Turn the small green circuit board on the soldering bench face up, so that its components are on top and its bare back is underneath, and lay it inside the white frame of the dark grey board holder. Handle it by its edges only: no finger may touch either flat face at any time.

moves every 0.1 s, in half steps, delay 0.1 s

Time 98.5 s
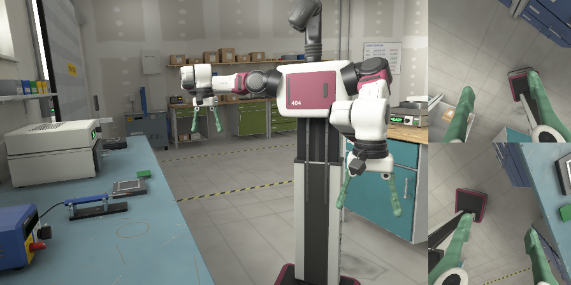C511 R490541530500600500412500547100e477496587 L582571406500600500412500547100e608535458

hold
R492504494497504499500
R480512484492510496500
R463522472486518496500
R449530467482524498500
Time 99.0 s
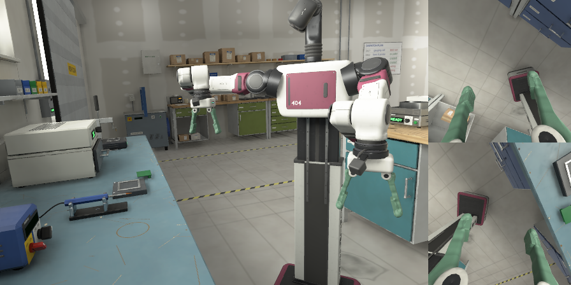C511 R487542527502600496414503551100e478497587 L582571406500600500412500547100e608535458

R432536468480528498500
R422540476480530503500
R415542485481532506500
R410542495484532508500
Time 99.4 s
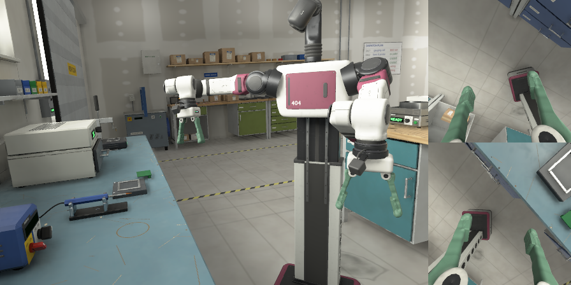C511 R472551522500598482427512567100e479500590 L582571406500600500412500547100e608535458

R408542508487530511500
R407542519488528515500
R408542529491526516500
R412540538493526517500
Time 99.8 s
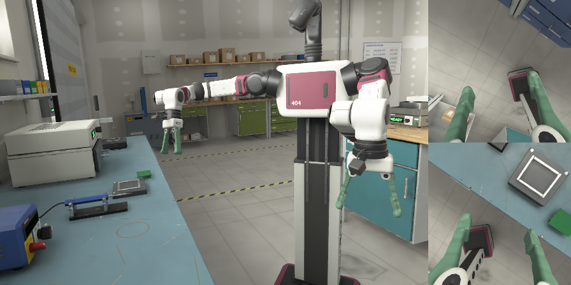C511 R449561525486596474444514582100e481504594 L582571406500600500412500547100e608535458

R415538548496524518500
R417534555498522518500
R422532562500522519500
R426530569503520520500
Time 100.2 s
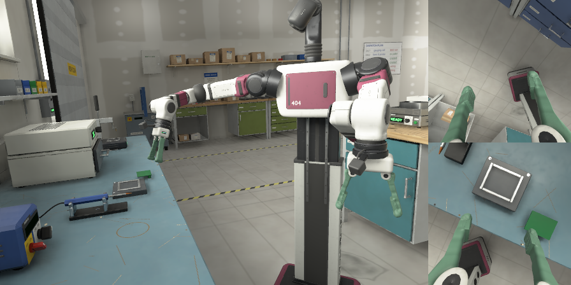C511 R433568535472593475456511589100e482505596 L582571406500600500412500547100e608535458

R430528574503518520500
R436528579505518520500
R449530568506514517500
R469534544504510511500
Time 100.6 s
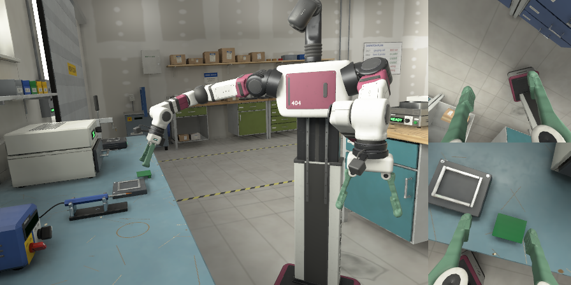C511 R419575551457588482467503594100e484507599 L582571406500600500412500547100e608535458

R483532525503506508500
R492528509
R497518503
hold
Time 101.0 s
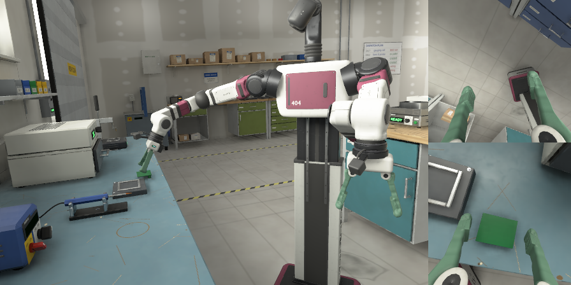C511 R416582556453587485470500596100e485513600 L582571406500600500412500547100e608535458

hold
R502500499
hold
R500504500500500500496
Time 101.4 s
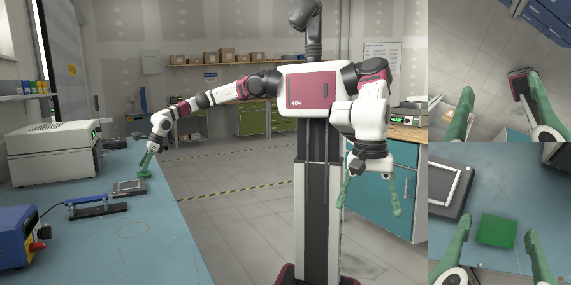C511 R415582556452587485470500596100e485514599 L582571406500600500412500547100e608535458

R503516501
R503526501
R503524501
R503518501
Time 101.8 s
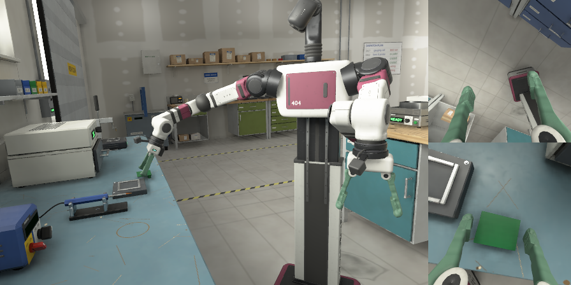C511 R416586556452587485470500596096e486517599 L582571406500600500412500547100e608535458

R500508500
hold
hold
R500498500500500500479
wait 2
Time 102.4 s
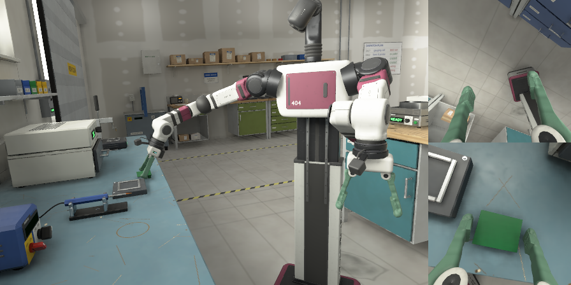C511 R416587556452587485470500596096e486519598 L582571406500600500412500547100e608535458

hold
hold
hold
hold
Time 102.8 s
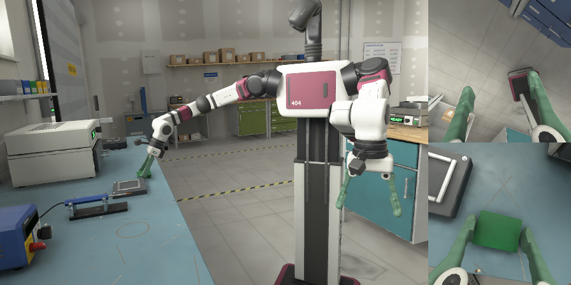C511 R416587556452587485470500596080e486519598 L582571406500600500412500547100e608535458

R502500499500500500492
hold
hold
R500496500500500500504 L498500501
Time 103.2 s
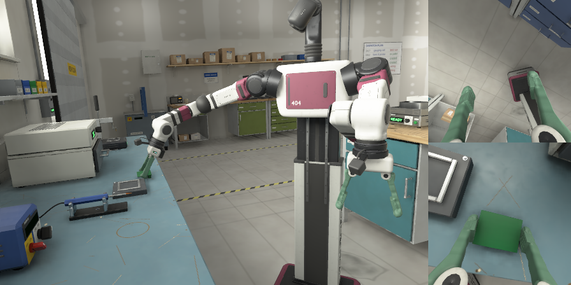C511 R416587556452587485470500596079e486519599 L582571406500600500412500547100e608535458

R500476494500498500500 L485496501500494506500
R500454481498496501500 L469492502500486513500
R501442453494494502500 L453486503502480518500
R505440427491490503500 L439482506503476522500
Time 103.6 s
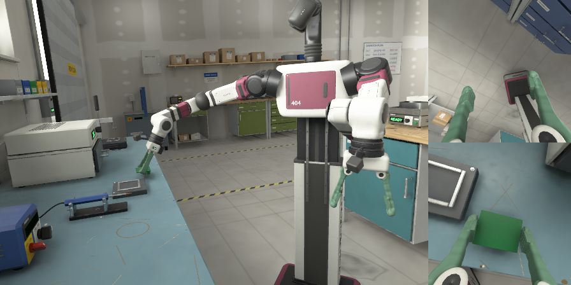C511 R416579551452586482468502595079e485513598 L575569406492600500408492539100e606534458

R510444410490488501500 L433480508506474525500
R514452404488486502500 L434476510506474525500
R522460404487486500500 L434474512508474525500
R531464405487484498500 L436472516511476526500
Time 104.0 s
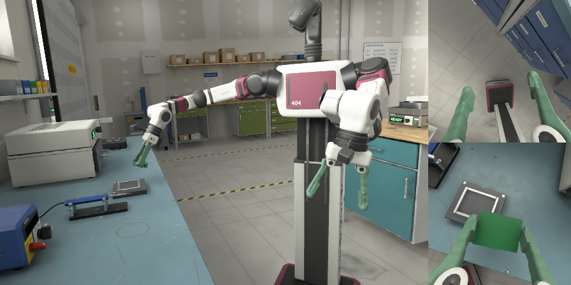C511 R418569533453584472460508591079e482512594 L563565408476597501405476521100e604532458

R539468404486484496500 L438468517515476525500
R546474406486484496500 L438466517517476524500
R551478409488484496500 L439466519517478524500
R556478411489484493500 L440464522518478523500
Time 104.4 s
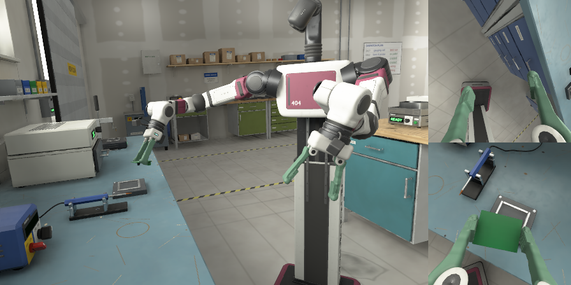C511 R427563513459581459450517585079e480516587 L549558412458591506409458500100e602530458

R559476412489484493500 L443462524520478521500
R562474416487484494500 L445460525522480520500
R563472419489484493500 L448458528524482519500
R566470421490484495500 L449456530525482519500
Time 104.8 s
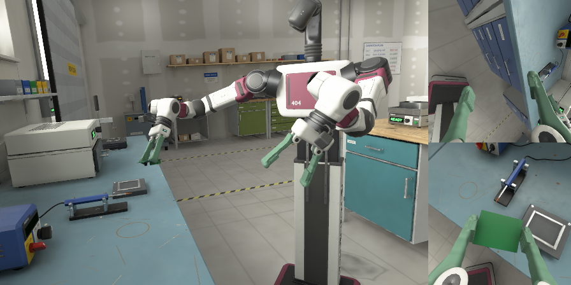C511 R442557491469579447440528575079e479523575 L534548418442581513419446476100e599528459

R569466424490484497500 L449454530527482518500
R570464427490484497500 L451454531529484518500
R571460429492484496500 L456452532529486518500
R572456433493484498500 L458452533530486515500
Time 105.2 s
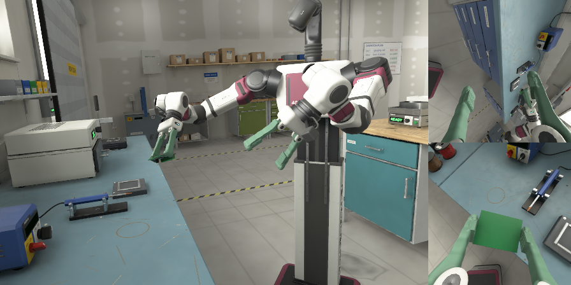C511 R455550476477576439433533567079e480527567 L525540425432570520430444456100e597526459

R572452438491484499500 L459450535532488514500
R573448441492484501500 L462450536532490514500
R574444445492486503500 L464448538532490512500
R574440450491486503500 L467448539534492512500
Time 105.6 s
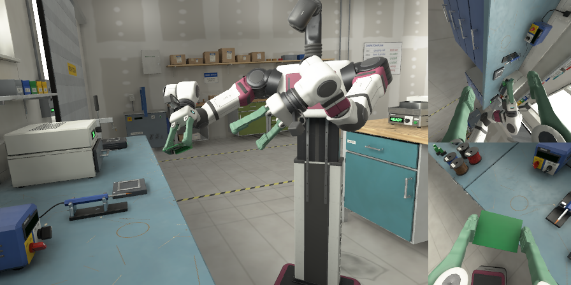C511 R471539463484572433426536557079e481530553 L516529432423557528440451437100e595524460

R574438456491486503500 L471448539535494509500
R571438461491486505500 L473450539534494507500
R563446468493490504500 L479456532530496507500
R549456477492492503500 L484464527523498505500
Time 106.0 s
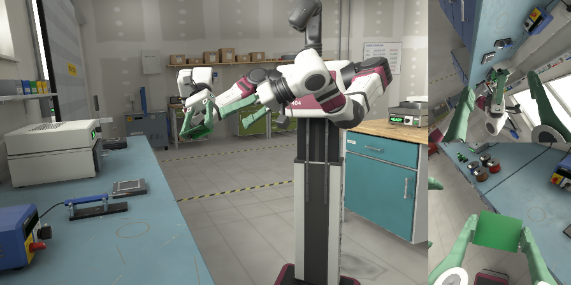C511 R488525452488567426419537546079e485528536 L509517442418543538447467422100e593522460

R535466486494494502500 L490474520516500503500
R525476492496496501500 L492482515511500502500
R513488495 L496490508507500502500
R504496499500498500500
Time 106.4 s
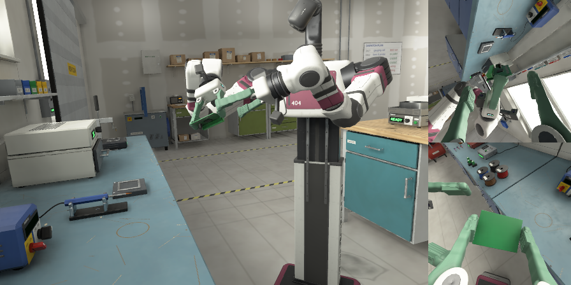C511 R493519450490564424417537542079e486527532 L507512445417538542447474419100e592521461

R500500500
hold
L498502501500500500478
L487506506
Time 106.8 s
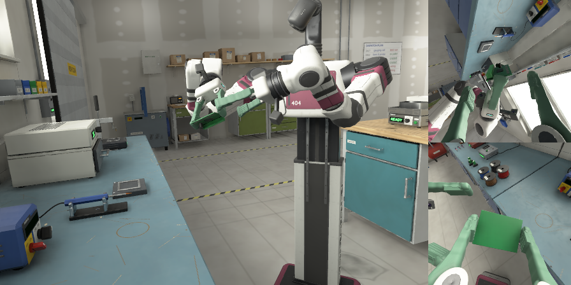C511 R493519450491564424417537542079e487527531 L507512445417537542447474419100e592521461

L475510515
R500500500 L463516521
L453520524
L456518521500498500500
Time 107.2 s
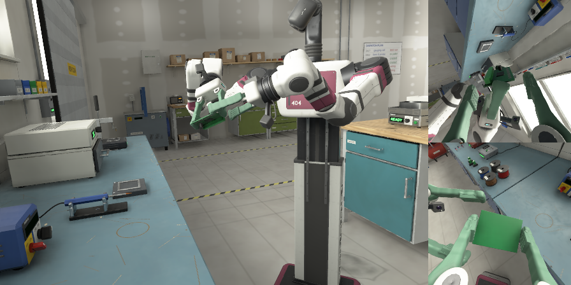C511 R494519450490564424417537542079e487527531 L499516449417537542447474419079e587519465

L468512517
L479508512
L487506506
hold
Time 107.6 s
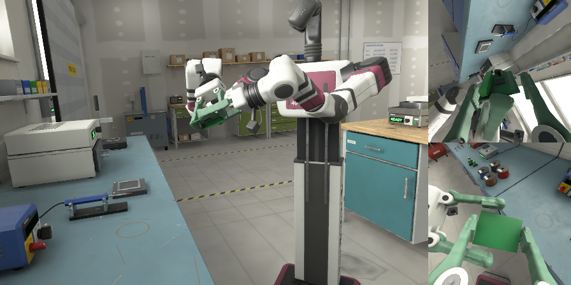C511 R493519450491564424417537542079e487527531 L494518452417537542447474419078e585518467

hold
L500500500
L500500500500500500477
hold
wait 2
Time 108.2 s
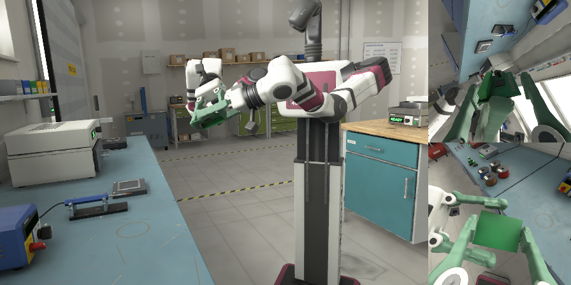C511 R494519450491564424417537542079e487527531 L494518452417537542448474419077e584518467

hold
hold
hold
hold
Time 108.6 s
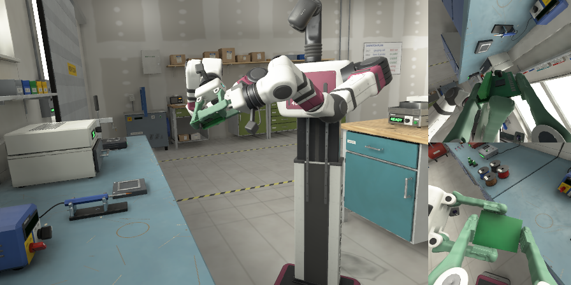C511 R494519450491564424417537542079e487527531 L494518452417537542448474419060e584518467

L501500502500500500492
hold
hold
hold
hold
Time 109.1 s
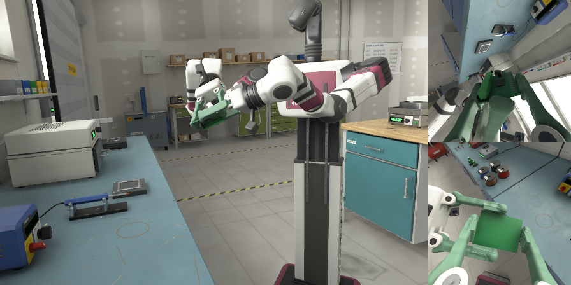C511 R494519450491564424417537542079e487527531 L494518452417537542448474419059e584518467

hold
R500500500500500500515
hold
hold
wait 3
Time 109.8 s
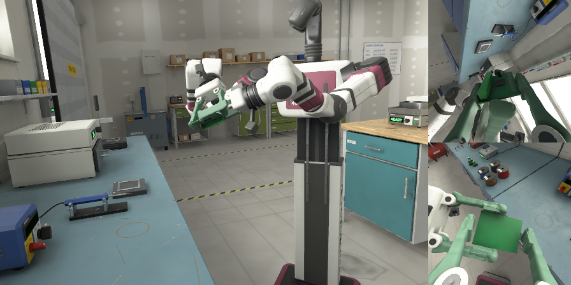C511 R493519450491564424417537542093e487527531 L494518452417537542448474419059e584518467

R503488514
R506468536
R507456551 L500498500491504505500
R507456552 L501498502473512513500
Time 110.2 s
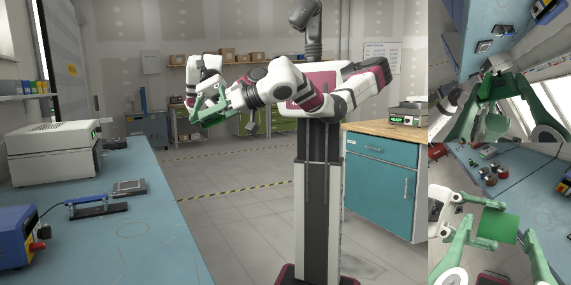C511 R494514456490564424417537542094e483522535 L494518452417537542447471420059e584518467

R505468539 L501498502453520522500
R501486516 L502500499434530531500
L501500497424534536500
L501500497421536540500
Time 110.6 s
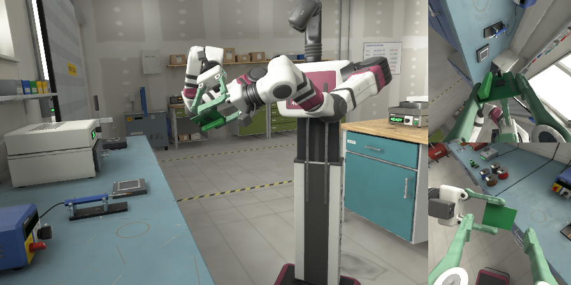C511 R495510461490564424417537542094e480518538 L494518452417538542444435448059e584518467

L500500500421536540500
L500500500421536540500
L501500502421536540500
L501498502420536538500
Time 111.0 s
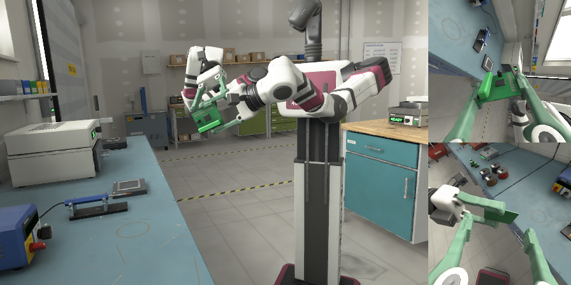C511 R495510461491564424417537542094e480518538 L494518452417537542464407511059e584518467

L500500500418536538500
L500500500419536540500
L500500500421536540500
L500498500421536540500
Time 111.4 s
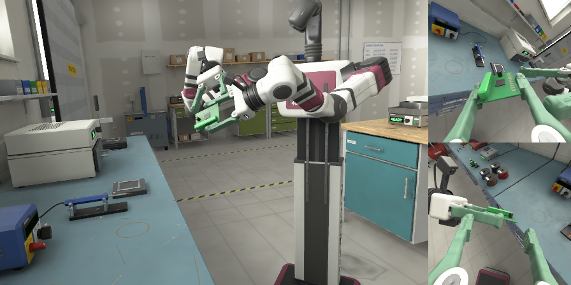C511 R495510461491564424417537542094e480518538 L494518452417537542508433574059e584518467

L502498499419536540500
L502500499421534540500
L500500500426532536500
L500500500433530531500
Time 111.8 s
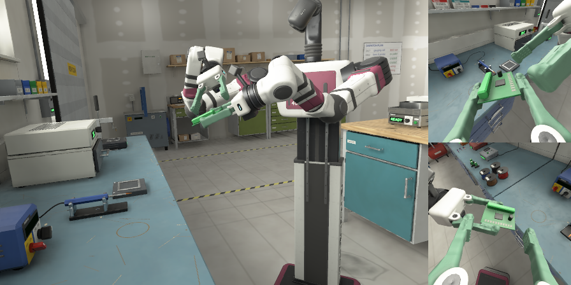C511 R495510461491564424417537542094e480518538 L494518452417537542539485591059e584518467

L500500500453522522500
hold
L501498502497502503500
hold
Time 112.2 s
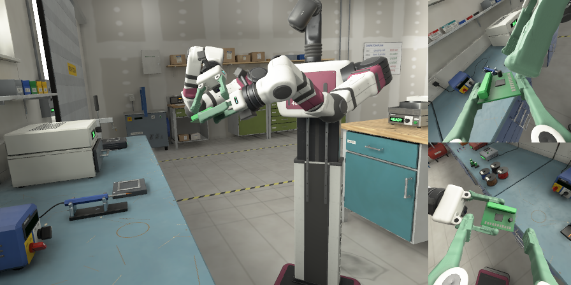C511 R495510461491564424417537542094e480518538 L494518452417537542550516585059e584518467

L500500500500500500500
hold
hold
R501512489
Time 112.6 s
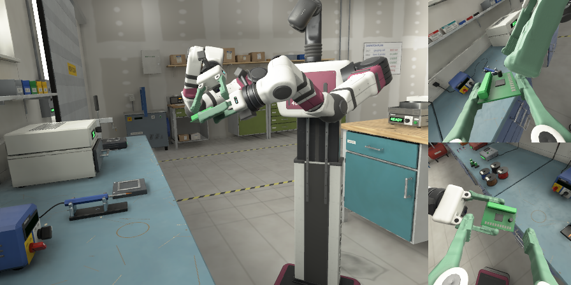C511 R495510461491564424417537542094e480518538 L493518452417537542550516585059e584518467

R501524478
R500530475
R500526477 L502500499
R501520483
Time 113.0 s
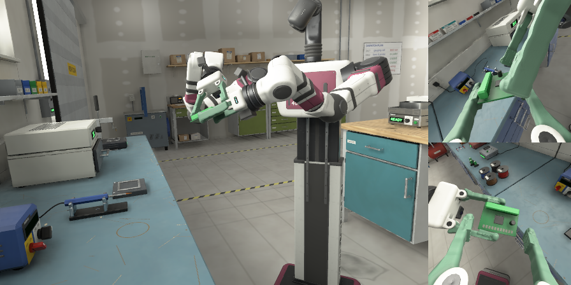C511 R495515457491564424417537542094e482522536 L494518452417537542550516585059e584518467

R501512491
R501506496
hold
hold
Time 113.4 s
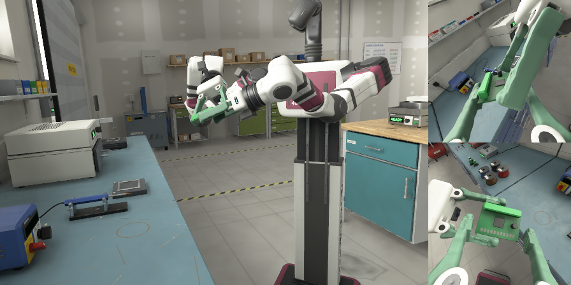C511 R495517455491564424417537542094e484525534 L494518452417537542550515585059e584518467

R501498502500500500480
hold
hold
hold
R500500500
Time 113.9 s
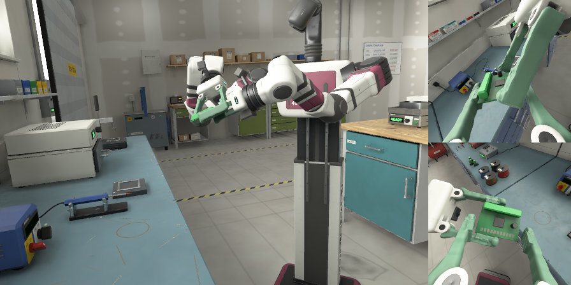C511 R495517455491564424417537542085e484525534 L494518452417537542550515585059e584518467

hold
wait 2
R500500500500502500493
R500500500500502500504
hold
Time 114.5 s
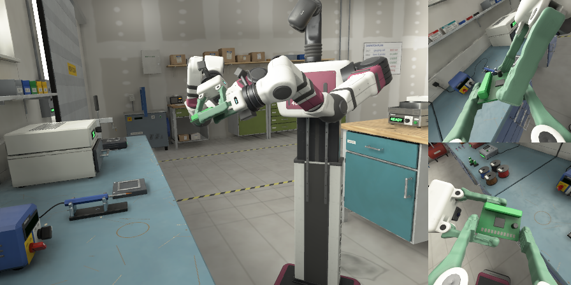C511 R495517455491564424417538542079e484525534 L494518452417537542550515585059e584518467

hold
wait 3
L502498499500498500517
hold
hold
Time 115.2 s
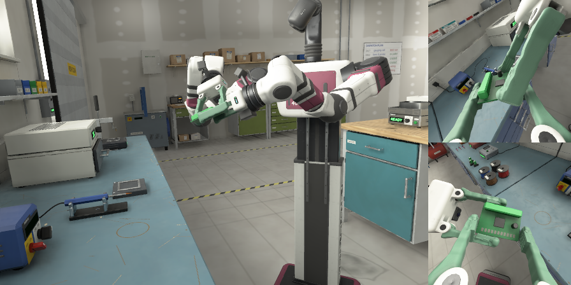C511 R495517455491564424417538542079e484525534 L494518452417537542550515585059e584518467

hold
hold
hold
hold
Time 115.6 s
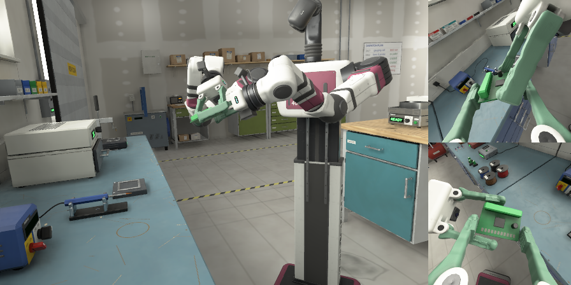C511 R495517455490564424418538542079e484525534 L494518452417537541550515585076e584518467

hold
R493502504 L513494495
R478510510 L540482482
R456522513504504499500 L560474471500500500524
